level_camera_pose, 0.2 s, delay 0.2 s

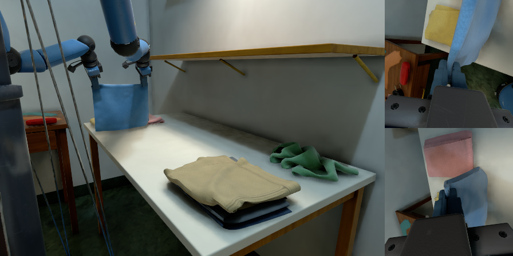R -264 101 1372, -10 82 56, 50 53 -68, 5. L -478 100 1238, -11 82 56, 50 53 -68, 10. Base. Camera 350, 0 25 97, 100 0 0
R434525593490582556550553432005 L381525560489582556550553432010 B500500500

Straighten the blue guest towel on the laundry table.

R434525593490582556550553432000 L381525560489582556550553432006
